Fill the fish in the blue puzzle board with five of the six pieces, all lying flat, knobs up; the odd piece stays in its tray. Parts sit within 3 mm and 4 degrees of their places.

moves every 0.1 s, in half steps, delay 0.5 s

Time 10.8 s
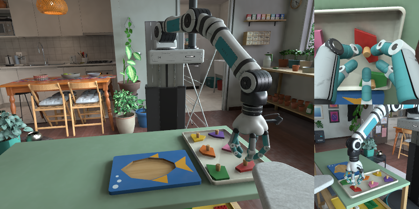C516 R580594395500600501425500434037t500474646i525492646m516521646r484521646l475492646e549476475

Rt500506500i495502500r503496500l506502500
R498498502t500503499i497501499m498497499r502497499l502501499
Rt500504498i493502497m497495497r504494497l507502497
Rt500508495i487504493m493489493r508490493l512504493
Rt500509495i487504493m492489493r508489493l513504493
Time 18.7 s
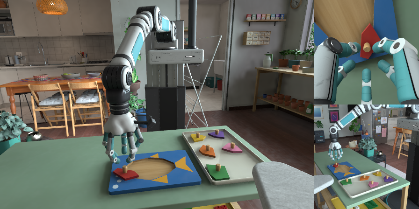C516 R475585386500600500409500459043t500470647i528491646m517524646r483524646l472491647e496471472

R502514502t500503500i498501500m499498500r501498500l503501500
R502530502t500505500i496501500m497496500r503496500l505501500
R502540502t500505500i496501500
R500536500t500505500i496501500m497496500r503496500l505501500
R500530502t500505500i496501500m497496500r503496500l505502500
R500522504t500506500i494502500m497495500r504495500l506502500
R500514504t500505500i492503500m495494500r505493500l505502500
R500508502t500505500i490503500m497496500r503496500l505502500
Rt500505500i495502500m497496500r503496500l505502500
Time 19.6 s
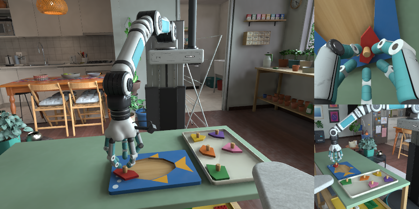C516 R475592386500600500409500459035t500475647i525492646m515521646r485521647l476492647e496479472

Rt500503500i497501500
Rt500504498i495502497m496494497r504494497l506502497
Rt500508496i489503494m493490494r507490494l511503494
Rt500509495i487504492m492489492r508488492l513504492
R500492502i489504493m493490493
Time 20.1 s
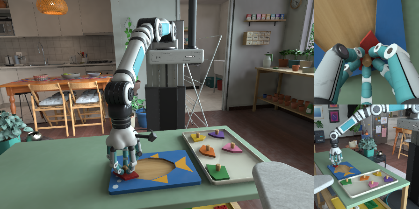C516 R475597386500600500409500459018t500483647i516495647m510514647r490514647l483495647e496483472

R500484502i489504494m493491494
R500472502i490504494r507490493
R498460502
R498456504
R500460504
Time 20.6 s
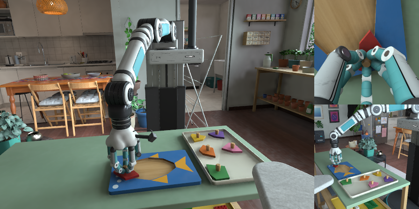C516 R475597386500600500409500459011t500487646i513496646m508511646r492511646l487496646e496483472

R500472502
R500486502
hold
hold
hold
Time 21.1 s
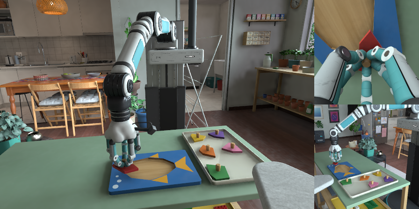C516 R475588386500600500409500459011t500487646i513496646m508511646r492511646l487496646e496473472

R503504510500490500500
R506510519500480500500
R507512523500468500500
R506512521500456500500
R507514523500446500500t500509495i489503493m492490493r507489493
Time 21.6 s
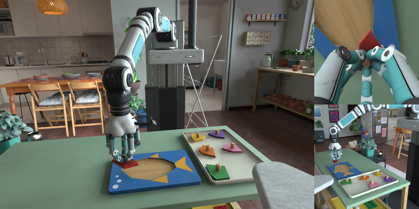C516 R475586386500600500409500459011t500487646i513496646m508511646r492511646l487496646e496472472

R507516525500438500500t500510494i487504492m491489492r508488492l514504492
R507514525500434500500t500511494i485505491m490488491r509486491l515505491
R507512523500434500500t500512493m490487490r510486490l516505490
R506510519500434500500
R506508515500436500500
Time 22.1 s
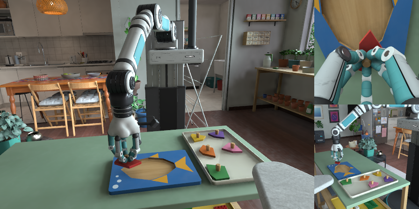C516 R477590392500600500431500428011t500487646i512496645m508511646r492511646l487496646e497468473

R504506514500442500500
R503504512500450500500
R501504510500464500500
R501502508500478500500
R501500506500490500500t500510495i488504493m491489493r508488492l513504492
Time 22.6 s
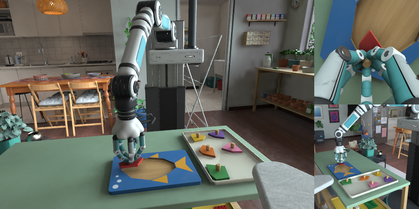C516 R479594397500600500484500401010t500487646i512496645m508511645r492511646l487496646e497466473

R500498502500496500500t500508496i490503495m493492495r506490494l511504494
Rm493492494
Ri490503494r507490493
Rm493491493
R500500502
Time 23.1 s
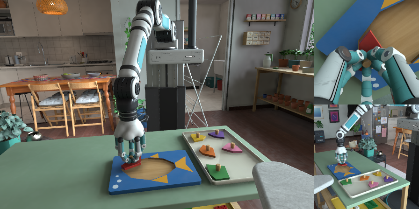C516 R479595398500600500508500400011t500487646i512496646m508511646r492511646l487496646e497465473

R500502502
R500506502
R500508502
R500508502
R498506502
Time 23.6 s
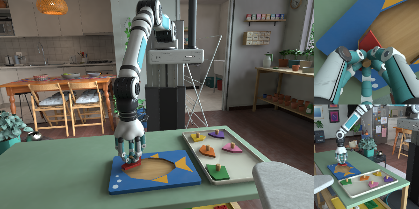C516 R479595398500600500509500400011t500487646i512496646m508511646r492511646l487496646e497465473

R496504502
R494502503
hold
hold
hold
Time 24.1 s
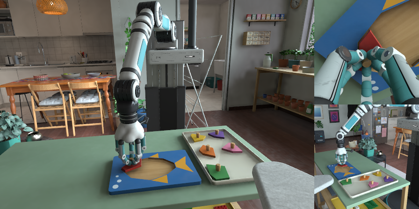C516 R479597398500600500509500400011t500487646i512496646m508511646r492511646l487496646e497467473

R500500502t500504498i495502497m496496497r503494497l506502497
R500502502t500499500i499500500m500499500r500499500l501500500
Ri501500500m500501500r500501500l499500500
Rm500501500r500501500
Rt500500499i501500499m500501499r500501499l499500499
R498500502t500499499m501501499r499501499
Rt500495500i505498500m503504500r497504500l495498500
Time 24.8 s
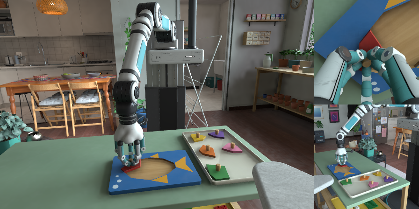C516 R478598398500600500509500400012t500486646i513496646m508511646r492511646l486496646e497468473

R500494502t500490500i508497500m505507500r495507500l492497500
R500480502t500489501i511496501m507509501r493509501l489497501
R504462504t500490501i510497501m506509501r494508501l490497501
R513446507500508500500i507498501
R525436509500520500500t500497500r498503500
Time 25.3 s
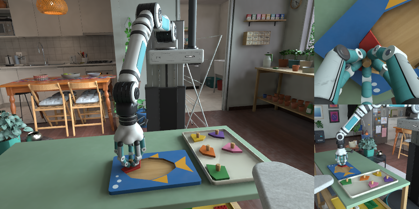C516 R478599398500600500509500400017t500483646i515495645m510513645r490514646l484495646e497468473

R554442518500532500500
R582454527500542498500i501500500
R598474533502552498500
R605488534502560500500
R609498536500564500500
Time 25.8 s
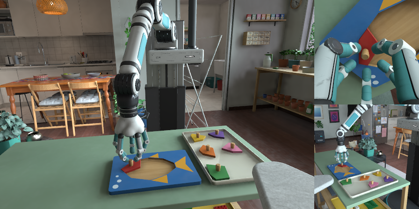C516 R482587399500600499499499400043t500470647i527491647m517524647r483524647l472491647e498458474

R609498534500564500500
R607498536500564498500
R607498536500564498500
R607500536500564500500
R607498534500562500500
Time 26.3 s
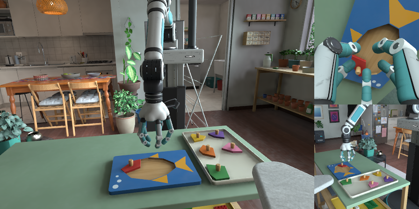C516 R509583408500600499449499414043t500470647i528491647m517524647r483524647l472491647e512444476

R598500533500556498500
R588502530500548498500
R569508524500536498500
R552512518500524498500
R532516512
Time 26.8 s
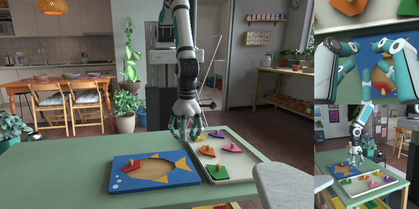C516 R536583416499600499413499451043t500470647i528491647m517524647r483524647l472491647e528439479

R517516506500504500500
R504510504
hold
hold
hold
